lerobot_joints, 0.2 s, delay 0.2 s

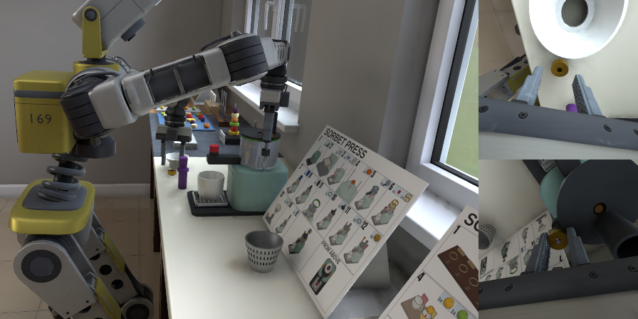R joints 113 12 -101 79 -67 89 86, 465 -13 228, 0 0 -100, 37 93 0, 26. L joints 104 96 -122 138 84 -75 116, 243 303 43, -5 -17 -98, 96 -27 -1, 46. Torso joints 389. Base. Camera 142 -1063 497, 22 93 -30, 97 -21 8
{"right_j1.pos": 112.8, "right_j2.pos": 12.0, "right_j3.pos": -100.8, "right_j4.pos": 78.7, "right_j5.pos": -67.1, "right_j6.pos": 89.0, "right_j7.pos": 85.8, "right_grip.pos": 24, "left_j1.pos": 104.2, "left_j2.pos": 96.3, "left_j3.pos": -122.4, "left_j4.pos": 138.4, "left_j5.pos": 84.5, "left_j6.pos": -74.7, "left_j7.pos": 116.4, "left_grip.pos": 42, "t1.pos": 389.0, "forward.pos": 0.0, "left.pos": 0.0, "turn_left.pos": 0.0}

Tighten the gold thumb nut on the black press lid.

{"right_j1.pos": 117.2, "right_j2.pos": 10.8, "right_j3.pos": -107.3, "right_j4.pos": 78.6, "right_j5.pos": -61.5, "right_j6.pos": 84.8, "right_j7.pos": 134.1, "right_grip.pos": 19, "left_j1.pos": 104.1, "left_j2.pos": 96.3, "left_j3.pos": -122.5, "left_j4.pos": 138.3, "left_j5.pos": 84.4, "left_j6.pos": -74.6, "left_j7.pos": 116.4, "left_grip.pos": 42, "t1.pos": 389.4, "forward.pos": -0.2, "left.pos": 0.0, "turn_left.pos": 0.0}
